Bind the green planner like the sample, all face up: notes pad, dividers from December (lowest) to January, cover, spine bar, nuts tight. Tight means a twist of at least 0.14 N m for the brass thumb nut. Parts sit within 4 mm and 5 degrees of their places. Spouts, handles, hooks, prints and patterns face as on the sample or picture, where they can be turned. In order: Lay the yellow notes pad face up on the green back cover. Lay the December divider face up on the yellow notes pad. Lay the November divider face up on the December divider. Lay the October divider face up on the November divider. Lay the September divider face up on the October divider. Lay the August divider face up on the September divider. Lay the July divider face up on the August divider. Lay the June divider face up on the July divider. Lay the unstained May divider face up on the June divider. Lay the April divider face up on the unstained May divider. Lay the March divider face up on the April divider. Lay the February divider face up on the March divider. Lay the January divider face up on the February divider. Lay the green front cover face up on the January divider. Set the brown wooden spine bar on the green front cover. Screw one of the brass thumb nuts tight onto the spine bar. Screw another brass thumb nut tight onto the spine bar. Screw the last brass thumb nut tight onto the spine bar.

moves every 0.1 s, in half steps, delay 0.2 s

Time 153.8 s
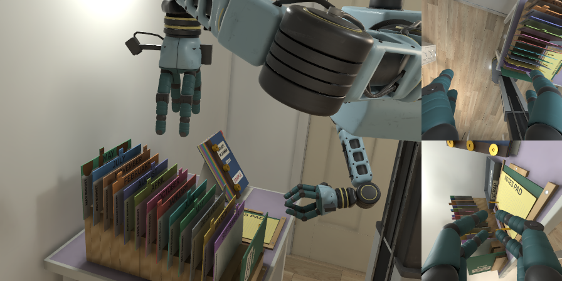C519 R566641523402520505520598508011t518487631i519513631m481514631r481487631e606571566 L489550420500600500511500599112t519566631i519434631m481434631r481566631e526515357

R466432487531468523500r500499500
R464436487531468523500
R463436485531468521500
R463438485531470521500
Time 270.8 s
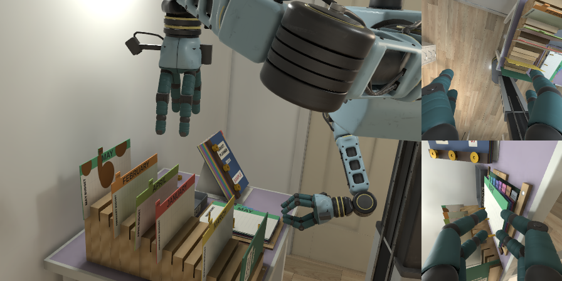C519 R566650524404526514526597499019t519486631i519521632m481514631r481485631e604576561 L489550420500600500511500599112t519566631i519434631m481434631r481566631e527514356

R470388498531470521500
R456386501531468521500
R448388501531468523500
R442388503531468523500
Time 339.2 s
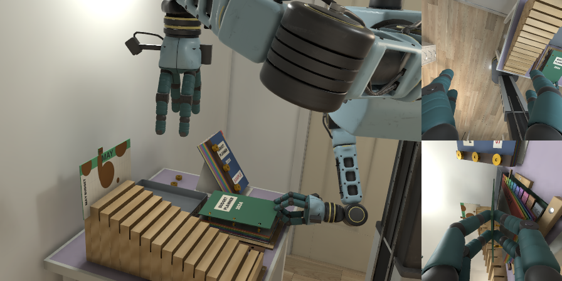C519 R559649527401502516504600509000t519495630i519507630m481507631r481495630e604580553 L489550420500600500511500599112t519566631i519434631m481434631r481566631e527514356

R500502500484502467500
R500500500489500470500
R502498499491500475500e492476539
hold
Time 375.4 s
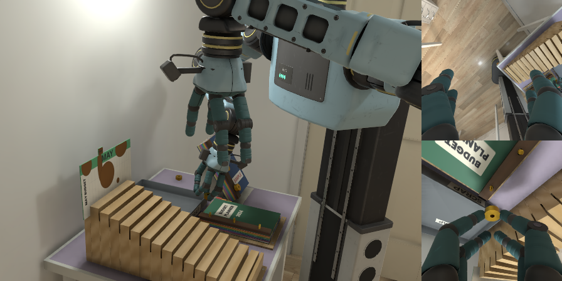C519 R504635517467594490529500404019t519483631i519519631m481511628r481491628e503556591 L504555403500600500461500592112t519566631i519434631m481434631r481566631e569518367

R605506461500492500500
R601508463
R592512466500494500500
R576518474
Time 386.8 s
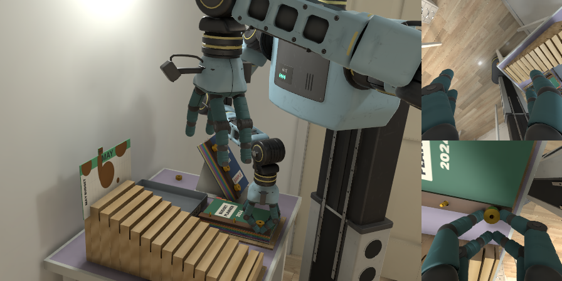C519 R542650502500600500596500473019t518483631i519518631m481508628r481495627e508581569 L504555403500600500461500592112t519566631i519434631m481434631r481566631e569518367

R492500520500646500500
R495500521500648500500
R501498521498648501500
R505498521499648503500
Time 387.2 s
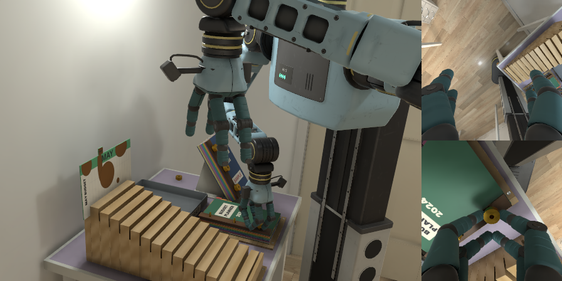C519 R539650505500600500541500409019t518483631i519518631m481508628r481494627e517581576 L504555403500600500461500592112t519566631i519434631m481434631r481566631e569518367

R509498520499648503500
R515500518500648500500
R518500515500648500500e572492519
R521500512500648500500
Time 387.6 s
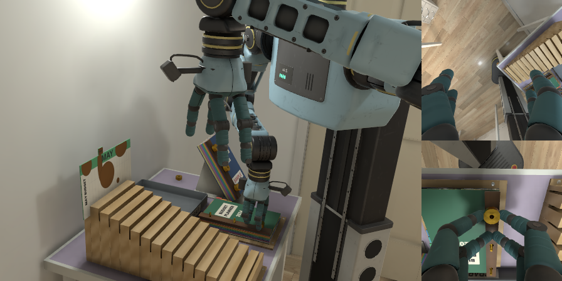C519 R539650509500600500455500410019t518483631i519518631m481508628r481494627e529580583 L504555403500600500460500592112t519566631i519434631m481434631r481566631e569518367

R522498507498648501500
R524498502498648501500
R523500498501648502500
R523500494501648502500e603490479
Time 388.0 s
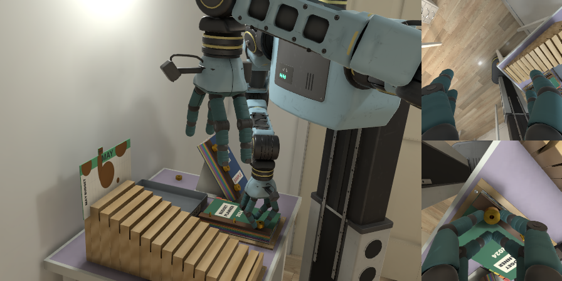C519 R542650511501600500403501478019t518483631i519518631m481508628r481494627e542578585 L504555403500600500460500592112t519566631i519434631m481434631r481566631e569518367

R521500488500648500500e606486470
R518498485500648500500e607482461
R513498483500648500500e611478447
R511500482501644502500e607474437
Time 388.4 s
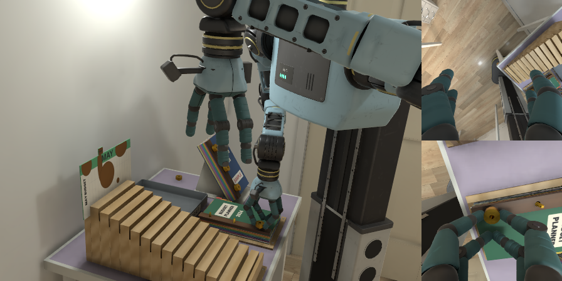C519 R546650510500600500421500561019t518483631i519518631m481508628r481494627e560577583 L504555403500600500460500592112t519566631i519434631m481434631r481566631e569518367

R507500483501628502500e592472436
R504500486501604502500e571476443
R501498491500566500500
hold
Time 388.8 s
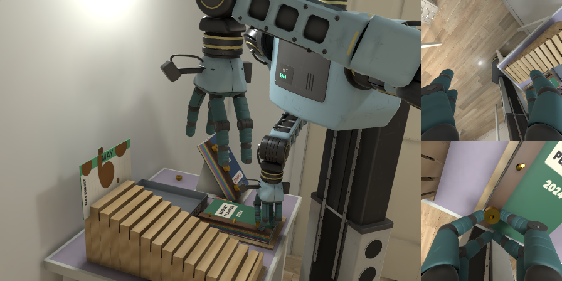C519 R547650507500600500494500600019t518483631i519518631m481508628r481494627e578573573 L504555403500600500461500592112t519566631i519434631m481434631r481566631e569518367

hold
hold
hold
Rt500506499i500490497m500499500
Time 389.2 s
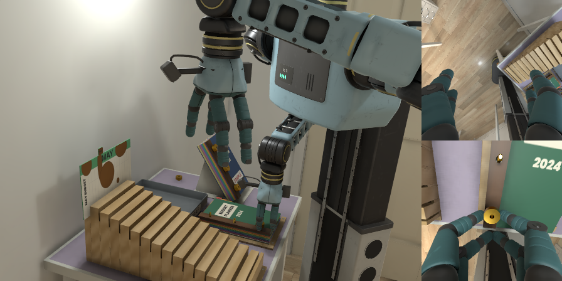C519 R547650505500600500523500597019t518483631i519518631m481508628r481494627e583571568 L504555403500600500461500592112t519566631i519434631m481434631r481566631e569518367

R501500502500498500500t500502500i500497499r500501500
R502500506500474500500t500499500i500501500m500501500r500499500
R501500510500442500500t500497499i500503500m500503500r500497500
R501500515498406501500t500495500i500505500m500505500r500495500e434520555
R498500520498380501500t500493500i500507500m500512502r500487502e412524562
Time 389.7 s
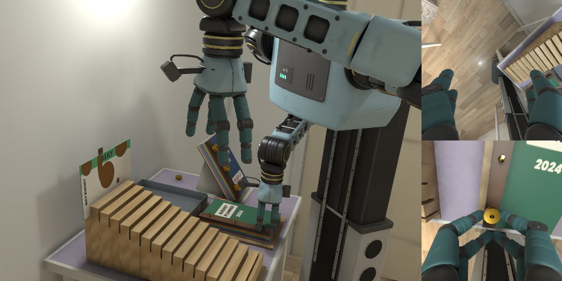C519 R548650505500600500515500599022t518482631i519519631m481508628r481493628e583571569 L504555403500600500461500592112t519566631i519434631m481434631r481566631e569518367

R493500522500366500500t500496501i500505500m500512503r500486503e399526563
R488500521500360500500t500498500i500501500m500510502r500488503e394524554
R485500518500360500500m500506502e392520542
R484500514500360500500m500504501r500496501e393516533
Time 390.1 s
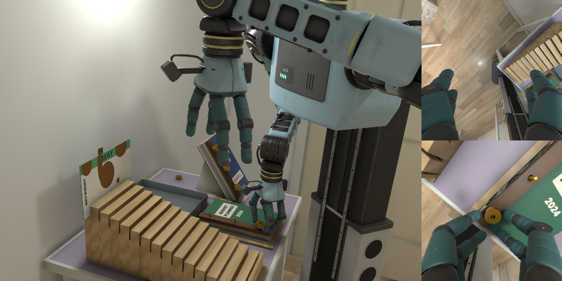C519 R547650508500600500448500585034t518476631i519525631m481519630r481482630e570575578 L504555403500600500461500592112t519566631i519434631m481434631r481566631e569518367

R482500510500360500500e395512522
R481500507500360500500r500498500
R479500501502360499500
R480500496502360499500
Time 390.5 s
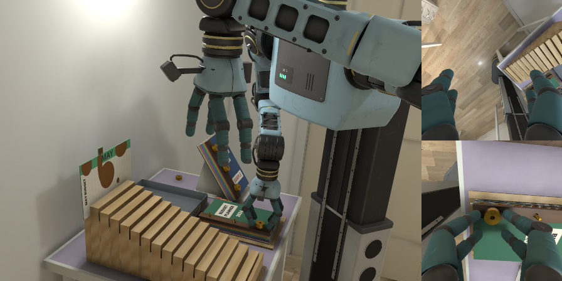C519 R544650510499600500402499518033t518476631i519524631m481524631r481477631e552578584 L504555403500600500461500592112t519566631i519434631m481434631r481566631e569518367

R482500491502358499500
R485500488499358498500
R487500488499360498500
R490500484500360500500
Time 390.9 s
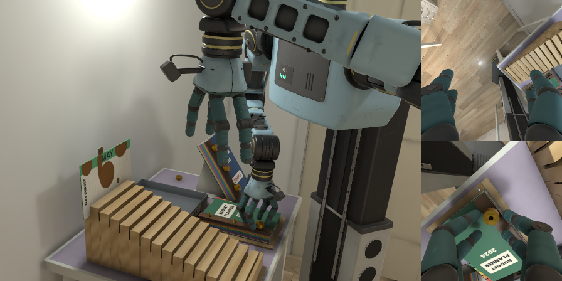C519 R541650509499600500421500438033t518476631i519524631m481524631r481476631e537579584 L504555403500600500461500592112t519566631i519434631m481434631r481566631e569518367

R496500482500360500500e430506469
R499500479502360499500
R504498480502360499500
R508498480500360500500
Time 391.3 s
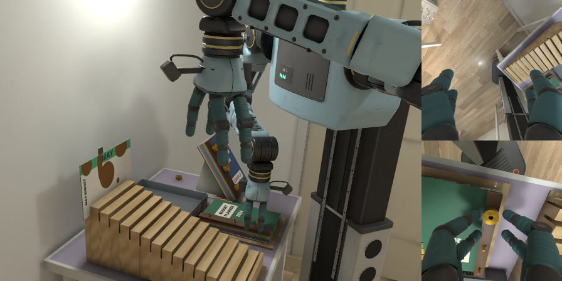C519 R539650506499600500493500400033t518476631i519524631m481524631r481475631e525580581 L504555403500600500461500592112t519566631i519434631m481434631r481566631e569518367

R513500483500358500500
R516500486500358500500
R518500490502358499500
R521500493502360499500
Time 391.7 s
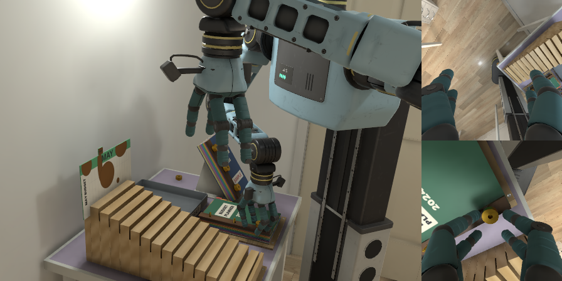C519 R540650503499600500570500429033t518476631i519524631m481524631r481475631e515581574 L504555403500600500461500592112t519566631i519434631m481434631r481566631e569518367

R522500497502360499500
R522500501500360500500
R522498507500360500500
R519498512500360500500e446480453
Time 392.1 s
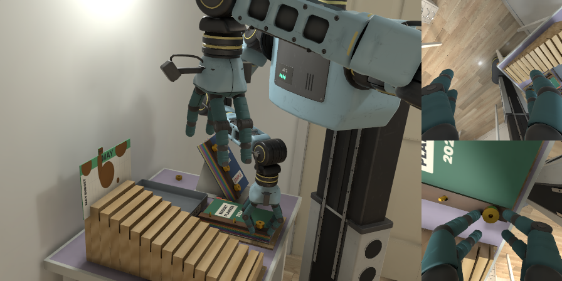C519 R543650502499600500600501505033t518476631i519524631m481524631r481475631e507581567 L504555403500600500461500592112t519566631i519434631m481434631r481566631e569518367

R518498515502360499500
R515500518502360499500
R511500519502360499500
R507500521502358499500
